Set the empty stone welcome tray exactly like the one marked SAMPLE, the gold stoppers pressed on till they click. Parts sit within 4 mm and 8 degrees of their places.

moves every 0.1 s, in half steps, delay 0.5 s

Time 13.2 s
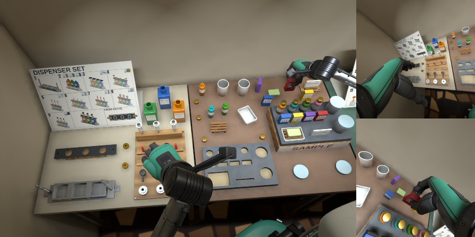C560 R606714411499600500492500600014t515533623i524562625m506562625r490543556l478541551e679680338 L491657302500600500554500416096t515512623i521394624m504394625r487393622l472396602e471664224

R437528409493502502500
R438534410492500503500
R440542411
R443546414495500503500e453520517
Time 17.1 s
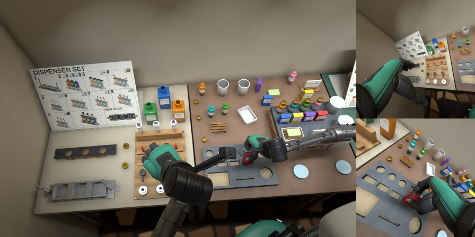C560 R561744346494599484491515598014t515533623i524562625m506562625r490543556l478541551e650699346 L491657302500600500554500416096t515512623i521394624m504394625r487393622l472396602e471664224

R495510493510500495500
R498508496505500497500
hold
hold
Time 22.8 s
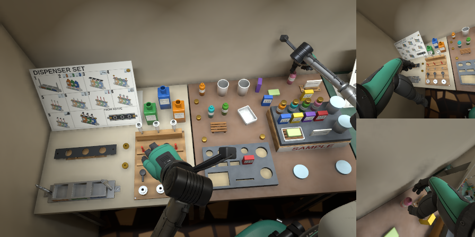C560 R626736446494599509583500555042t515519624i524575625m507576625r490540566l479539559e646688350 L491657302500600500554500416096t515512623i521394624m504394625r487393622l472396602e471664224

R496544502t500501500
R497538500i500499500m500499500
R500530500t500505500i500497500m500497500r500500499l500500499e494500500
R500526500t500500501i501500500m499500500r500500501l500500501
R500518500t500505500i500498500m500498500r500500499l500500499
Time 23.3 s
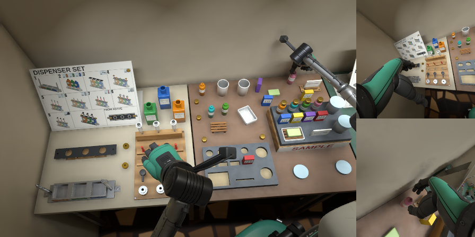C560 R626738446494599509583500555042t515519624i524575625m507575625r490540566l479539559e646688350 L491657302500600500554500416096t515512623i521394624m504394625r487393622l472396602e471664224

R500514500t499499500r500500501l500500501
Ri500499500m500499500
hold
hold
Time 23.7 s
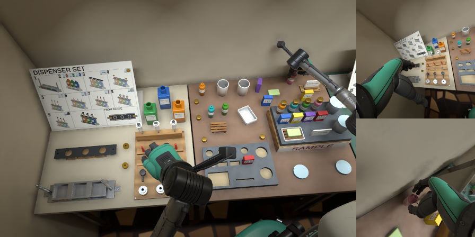C560 R626745446494599509583500555035t515522624i524573625m506573625r490540565l479539559e644690350 L491657302500600500554500416096t515512623i521394624m504394625r487393622l472396602e471664224

R501502499t500502500i500498500m500498500
Rt500508500i500496500m500496500
Rt500504500m500496500
Rt500503500i500496500m500496500
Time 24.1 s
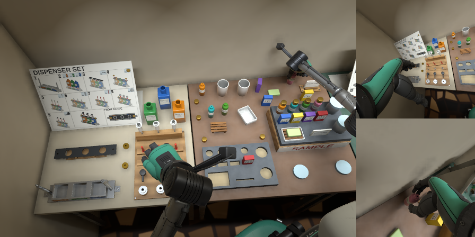C560 R626747446494599509583500555035t515522624i524572625m506572625r490540566l479539560e643691350 L491658302500600500554500416096t515512623i521394624m504394625r487393622l472396602e471664224

Rt500503500i500496500m500496500
Ri500496500m500496500
Rt500499500i500501500m500499500
Rt501503499i499499499m500499499r500500499l500500499
Rt501509498i499496499m500497499r500500497l501500497
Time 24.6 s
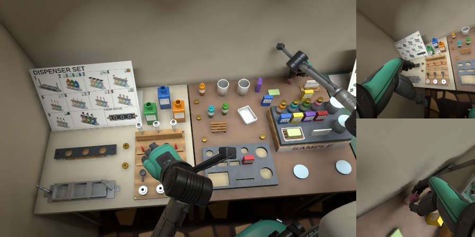C560 R626747446494599509583500555026t515527624i524568625m506568625r490540566l479539560e643691349 L491657302500600500554500416096t515512623i521394624m504394625r487393622l472396602e471664224

Rt501511498i499495499m500497499
Rt500507498i500496499r500500497l501501497
Rt500507498i500495499m500496499r500500497l501500497
Rr500500497
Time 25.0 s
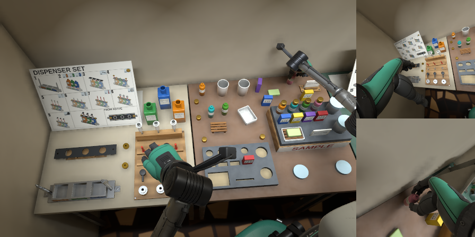C560 R626747446494599509583500555024t515527624i524567625m506565625r490540566l479539560e643691349 L491657302500600500554500416096t515512623i521394624m504394625r487393622l472396602e471664224

Ri499495499r500500497l500500498
Rr500500497l500500498
hold
R500500500r500501497l500501498
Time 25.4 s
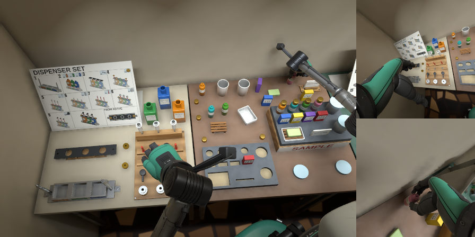C560 R626747446494599509583500555022t515529624i524566625m506565625r490540563l479539556e643691349 L491657302500600500554500416096t515512623i521394624m504394625r487393622l472396602e471664224

R500490500
R500478500
R497456497500496500500
R492436490499494499500r499501499l500501499
R483418477499488499500
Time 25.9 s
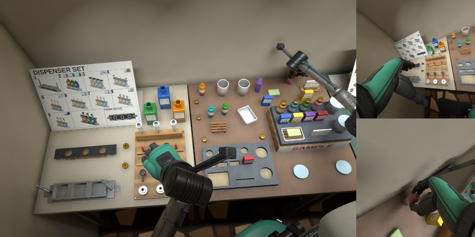C560 R626747446494599509583500555022t515529624i524566625m506564625r490540559l479539553e643691349 L491657302500600500554500416096t515512623i521394624m504394625r487393622l472396602e471664224

R472410462497482500500
R463412448497474500500t501510498i499495499m500496498r500502499l500501500
R454418437496468502500t501511497i499494498m500495498e553472491
R445432429496464502500
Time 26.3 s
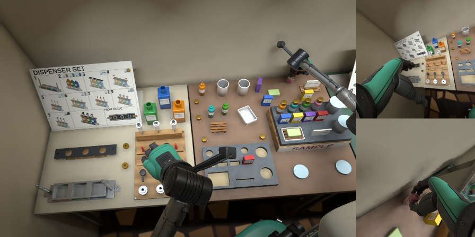C560 R626743446494599509583500556022t515529624i524566625m506564625r490541557l479540552e645689350 L491658302500600500554500416096t515512623i521394624m504394625r487393622l472396602e471664224

R442442424496462502500t501511497
R441454422494460500500
R441462422493458502500
R439470421493458502500
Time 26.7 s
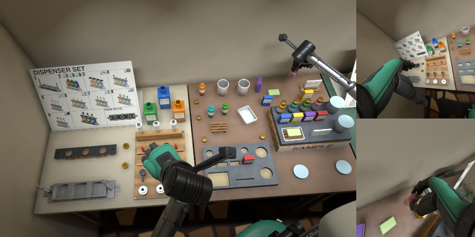C560 R621725439494600507576500565021t515529624i524566625m506564625r490542556l478541551e654685349 L491657302500600500554500416096t515512623i521394624m504394625r487393622l472396602e471664224

R441476422494460500500
R439482421494460500500e511492497
R439488421493460502500e507490498
R441492422493460502500
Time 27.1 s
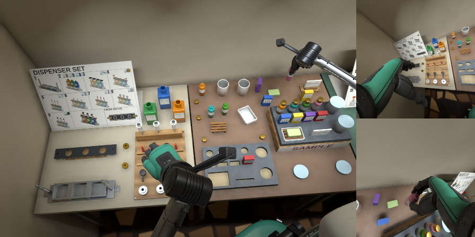C560 R609713424492600504557501582021t515529624i524566625m506564625r490543556l478542551e663682347 L491657302500600500554500416096t515512623i521394624m504394625r487393622l472396602e471664224

R441498422494460500500
R439504421496460502500
R439508421496460502500t501509498i500495499m500496499
R439514421493460502500t501510498i499494499
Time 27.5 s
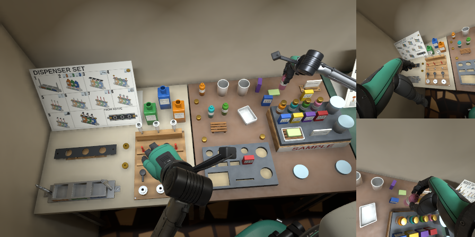C560 R597707409492600498532504595021t515529624i524566625m506564625r490543556l478542551e666681345 L491657302500600500554500416096t515512623i521394624m504394625r487393622l472396602e471664224

R441518422493460502500t501509498i499495499
R441528422496460502500t501507498m500497498e483506507
R441536422496460502500t501508498m500496498
R442548424496460502500
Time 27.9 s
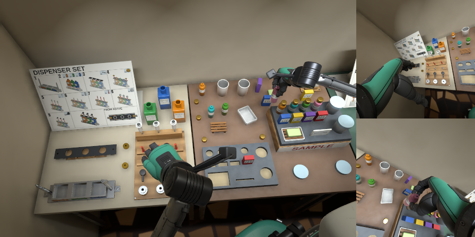C560 R585706393493599493505507600021t515529624i524566625m506564625r490543556l478542551e666681345 L491657302500600500554500416096t515512623i521394624m504394625r487393622l472396602e471664223

R444560428496462502500t501510498
R451578435496468502500t500508498m500497499
R460586445496474502500i500496499
R474586463497482500500t501509498i500495499
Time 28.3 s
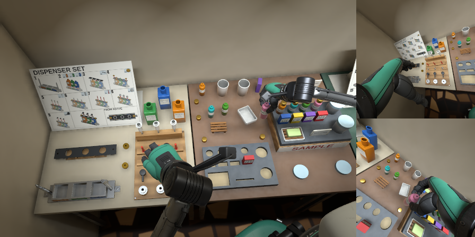C560 R573710377495599488477510597021t515529624i524566625m506564625r490543556l478542551e663683346 L491657302500600500554500416096t515512623i521394624m504394625r487393622l472396602e471664224

R485576481499490501500t501510498i499494499m500496499
R492558490499496501500t501511497m500495498
R498540496
R500522500t501507498i499495499m500497499
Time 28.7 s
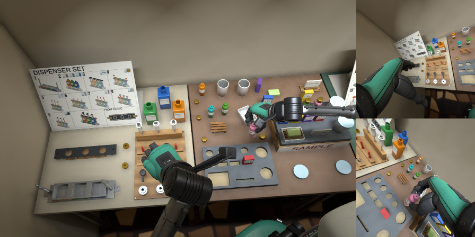C560 R562721363498599485453513587021t515529624i524566625m506564625r490543556l478542551e659689347 L491657302500600500554500416096t515512623i521394624m504394625r487393622l472396602e471664224

R500512500
R500506500
hold
hold
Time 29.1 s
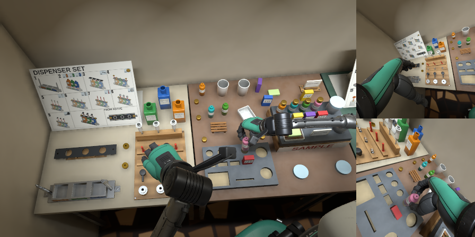C560 R558736357499599483445514582021t515529624i524566625m506565625r490543556l478542551e657695346 L491657302500600500554500416096t515512623i521394624m504394625r487393622l472396602e471664224

hold
hold
R501502501
R507502504500500503500
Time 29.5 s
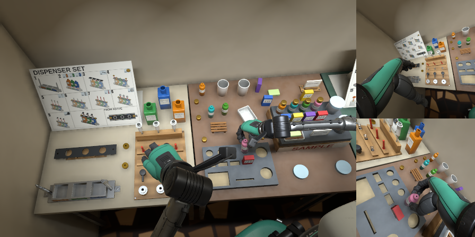C560 R557739357499599483445514582022t515529624i524566626m506565625r490543556l478542551e657696345 L491657302500600500554500416096t515512623i521394624m504394625r487393622l472396602e471664224

R510504507500502506500
R507508504
R501510501500500503500e508492500
R500512500
R500510500
R500510500
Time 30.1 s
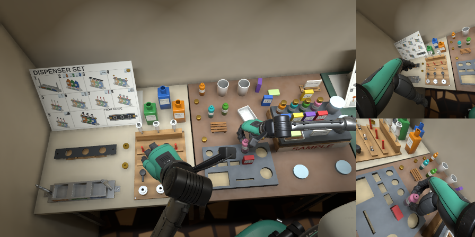C560 R558739358498599483445513582022t515529624i524566626m506565625r490543556l478542551e658696345 L491658302500600500554500416096t515512623i521394624m504394625r487393622l472396602e471664224

R497504503
hold
R497502503
R500506500503500503500
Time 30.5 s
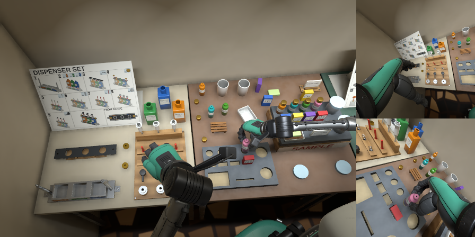C560 R559741358496598483445512583022t515529624i524566626m506565625r490543556l478542551e660695344 L491657302500600500554500416096t515512623i521394624m504394625r487393622l472396602e471664224

R501508499504500504500
R505508494509500505500
R505510491510500507500
R507512493510500507500
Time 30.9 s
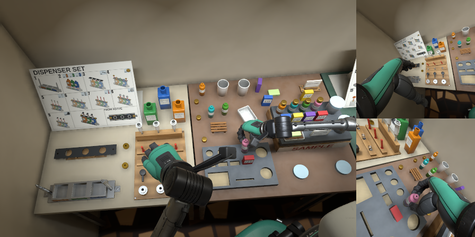C560 R558742359496598483445512583022t515529624i524566626m506565625r490543556l478542551e660695344 L491657302500600500554500416096t515512623i521394624m504394625r487393622l472396602e471664224

R507512493510500507500
R505512491509500505500
R504510493506500505500
hold
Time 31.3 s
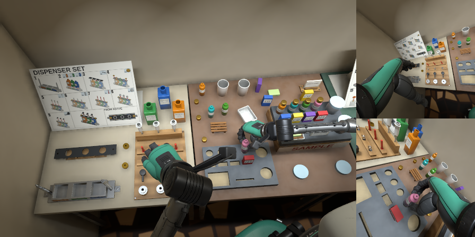C560 R559743358493599487444507583022t515529624i524566626m506565625r490543556l478542551e661696344 L491657302500600500554500416096t515512623i521394624m504394625r487393622l472396602e471664224

R501504499
hold
hold
hold
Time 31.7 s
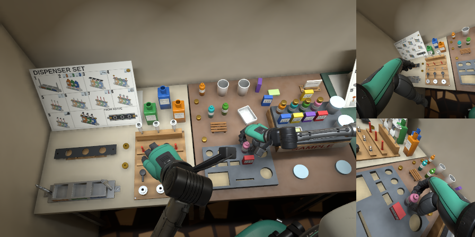C560 R560745357489599494444499583022t515529624i524566626m506565625r490543556l478542551e664697342 L491657302500600500554500416096t515512623i521394624m504394625r487393622l472396602e471664224

R500502500t500504499i500498499m500499499
Rt499500500i500499500m500499500
Rt500499500i500501500m500501500
Rt500498500i500502500m500502500
Rt501498500i500503500m500503500
Rt500497500i500503500m500503500
Rt500495500i500505500m500506500r500498504l501498502
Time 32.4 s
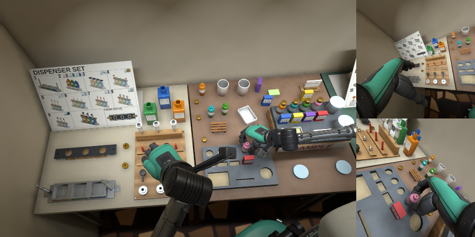C560 R560745357488599494444498583022t515528624i524566626m506565625r490543556l478542551e665697342 L491657302500600500554500416096t515512623i521394624m504394625r487393622l472396602e471664224

Rl500499503
Rr500498507l501498505
Rl500500504
Rl500500502
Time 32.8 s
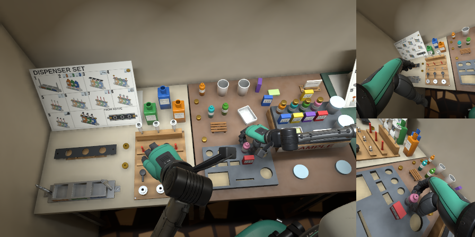C560 R560745357488599494444498583026t515526624i524568626m506567625r490543556l478542551e665697342 L491657302500600500554500416096t515512623i521394624m504394625r487393622l472396602e471664224

Rr500500502l500500502
R500498500r500500502
R500490500r500500502
R506482505501498499500r500500502l500500501
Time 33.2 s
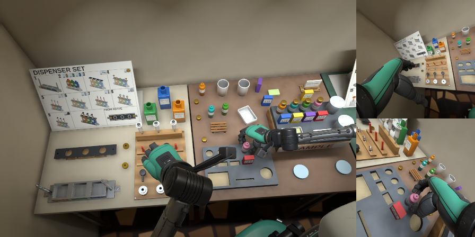C560 R560745357488599494444498583036t514522624i524573626m506572625r490541560l478540554e665697342 L491657302500600500554500416096t515512623i521394624m504394625r487393622l472396602e471664224

R516478512503494497500
R533484527504488496500
R550496540507482493500l501500501
R564512552507478490500
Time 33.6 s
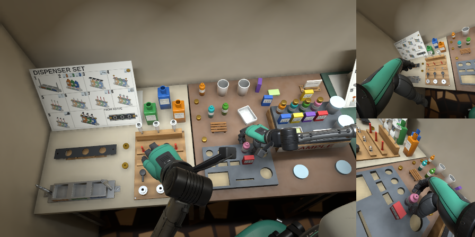C560 R560745357488599494444498583036t514521624i524573626m506573625r490541565l478540558e665697342 L491657302500600500554500416096t515512623i521394624m504394625r487393622l472396602e471664224

R568526556508476488500l501499501
R562536550507478490500
R549544538504482493500
R531542525504488496500
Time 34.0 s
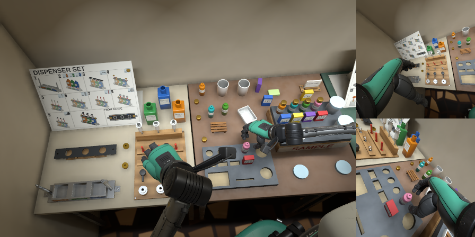C560 R564741360491600496440498580037t514521624i524573626m506573625r490541566l478540558e668694341 L491657302500600500554500416096t515512623i521394624m504394625r487393622l472396602e471664224

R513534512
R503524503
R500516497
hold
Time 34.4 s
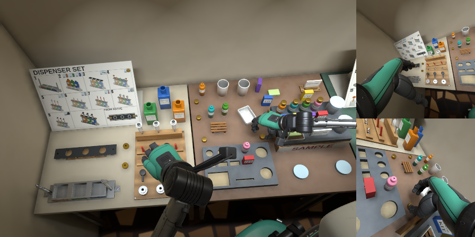C560 R577746371499600500428499569037t514521624i524573626m506573625r490541566l479539560e678689337 L491657302500600500554500416096t515512623i521394624m504394625r487393622l472396602e471664224

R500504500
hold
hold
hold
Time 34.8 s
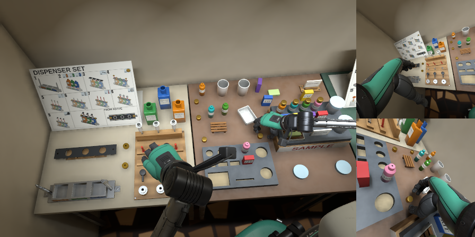C560 R580752373500600501425499566037t514521624i524573626m506573625r490541566l479539560e680689336 L491657302500600500554500416096t515512623i521394624m504394625r487393622l472396602e471664224

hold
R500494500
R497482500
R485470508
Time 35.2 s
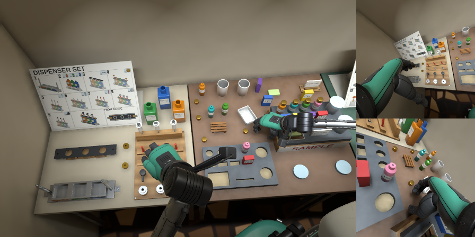C560 R580752373500600501425499566037t514521624i524573626m506573625r490541566l479539560e680689336 L491657302500600500554500416096t515512623i521394624m504394625r487393622l472396602e471664224

R468468514e471496520
R443478524499498499500
R428492532
R432514528
R450528523
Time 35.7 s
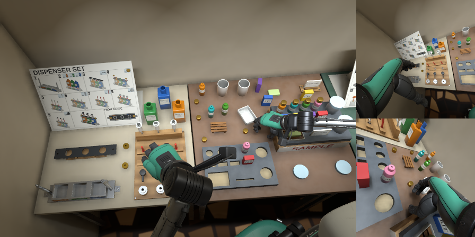C560 R580750373500600501425499567037t514521624i524573626m506573625r490541566l479539560e680689336 L491657302500600500554500416096t515512623i521394624m504394625r487393622l472396602e471664224

R474532511
R490528505
R500520500
R501514499
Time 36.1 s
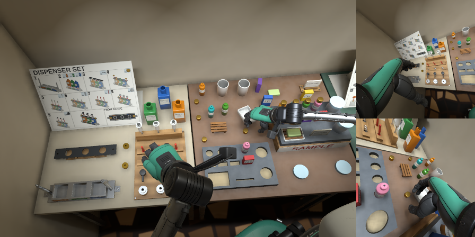C560 R568746379501600500425500566037t514521624i524573626m506573625r490541566l479539560e671691341 L491657302500600500554500416096t515512623i521394624m504394625r487393622l472396602e471664224

R500506500499500501500
R500504500
hold
hold
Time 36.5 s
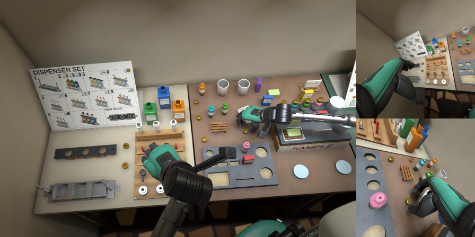C560 R563751381501600501425500566037t514521624i524573626m506573625r490541566l479539560e664695343 L491657302500600500554500416096t515512623i521394624m504394625r487393622l472396602e471664224

hold
R500504500i500499499m500499500
R501510499t501504500i500497500m500498500r500500499l500500499
R501514499t501501500r500499500l499500500
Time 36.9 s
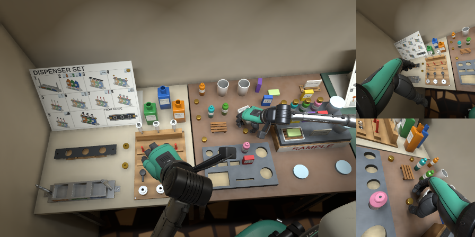C560 R563752381500600500425500566037t514521624i524573626m506573625r490541566l479539560e664695343 L491657302500600500554500416096t515512623i521394624m504394625r487393622l472396602e471664224

R501514499t501502500i499500500m500499500l500501500
R501514499t500506499i499497499m500497499r500500499l500500499
R501514499501502501500t499500500i500499500m500500501r500501500l501500500
R501516499t500504500i500496500m500498500r500501499
R501514499t500498501i501500501m500500501r500500501
R500514500t500503500i500499500m500498500r499500500
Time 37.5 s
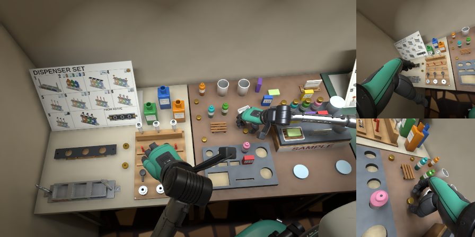C560 R563754381500600500425500566032t515523624i524571625m506571625r490540566l479539559e664696343 L491657302500600500554500416096t515512623i521394624m504394625r487393622l472396602e471664224

R500514500t500498500i500501500m500500501r500500501
R500516500m500501500
R500514500m500501500
R500514500
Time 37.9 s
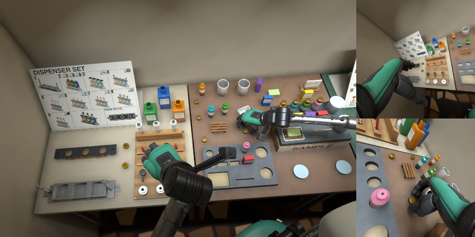C560 R564756381500600501425499566029t515525624i523569625m506570625r490540566l479539559e664697342 L491657302500600500554500416096t515512623i521394624m504394625r487393622l472396602e471664224

R500512500
hold
R500502500
hold
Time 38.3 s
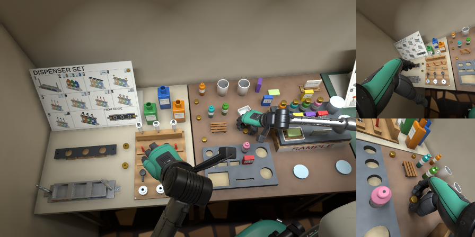C560 R564759381500600501425499566028t515525624i523569625m506569626r490540566l479539559e664698342 L491657302500600500554500416096t515512623i521394624m504394625r487393622l472396602e471664224

hold
hold
hold
hold
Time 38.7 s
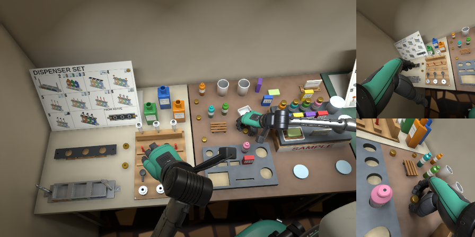C560 R564760381500600501425499566030t515524624i523569625m506570625r490540566l479539559e663698342 L491657302500600500554500416096t515512623i521394624m504394625r487393622l472396602e471664224

R499500499t500503500i500497500m500497500
R499498499t500504500i500495500m500495500
R500498500499498499500m500495500
Rt500504500i500495500m500495500
Ri500496500m500495500
Rt500503500
Rt500501499m500498499r500500499
R499500499t501507498i500497499m500497498r500500498l500500499
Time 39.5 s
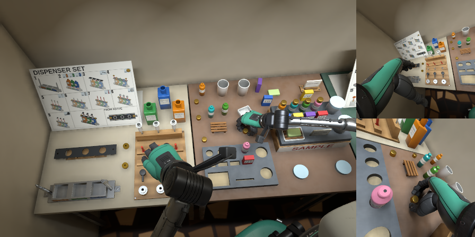C560 R564760380500600501425499566023t515527624i523565625m506566625r490540566l479539559e663698342 L491657302500600500554500416096t515512623i521394624m504394625r487393622l472396602e471664224

R499492499t501513496i499495498m500494497r500500497l500500497
R500478497500502500500t501514496i499494498r500500497
R499456489500504497500t500510498i499496499r500500497l501500497
R494436476498508496500r500500497l501501498
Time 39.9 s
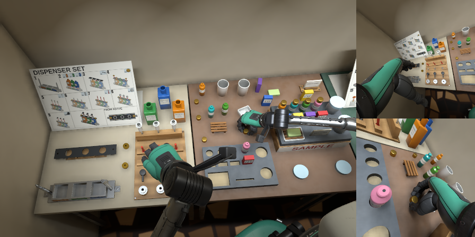C560 R564760381500600500425500566017t515529624i523561625m506562626r490540566l479539559e663698342 L491657302500600500554500416096t515512623i521394624m504394625r487393622l472396602e471664224

R489420455493514493500t500510498m499493498r500500497l501501498
R485416438490520491500t501512496i499495498m499493497r500500497l500500498
R482422427488522489500t501514496i499494498m499492497r500500497l500500498
R480434426488524489500t501515495l500500498
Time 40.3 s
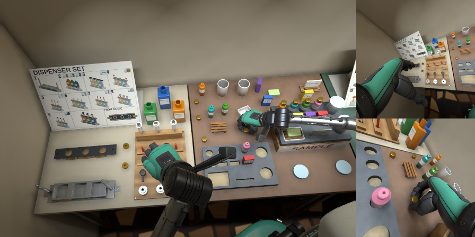C560 R564757380501600500425500566015t516531623i523560625m507562625r490540563l479539557e663697342 L491657302500600500554500416096t515512623i521394624m504394625r487393622l472396602e471664224

R484458434488522489500t501515495i499493498m500491496r500501498l500501498e454488518
R487480448490516491500
R494502468493510493500
R498514485r499501499l500501499
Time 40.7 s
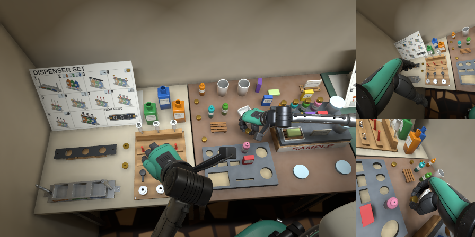C560 R561740370505600495433507574014t515531624i523559625m506562625r491540560l479540554e662694344 L491657302500600500554500416096t515512623i521394624m504394625r487393622l472396602e471664224

R500516494t500510498i500496499m500493498
R499512499r499501499
Rr500501499
R500506500
